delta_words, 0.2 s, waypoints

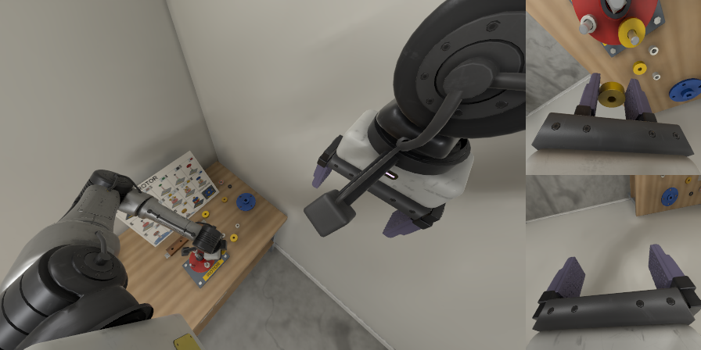R 126 217 110, 0 100 0, -74 0 67, 94. L -186 793 155, 0 100 0, -6 0 100, 37. Base. Camera 959, 0 83 55, 100 0 0

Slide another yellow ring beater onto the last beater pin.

L left 46 up 30 near 19 tipaway 0 close 6 B500500500
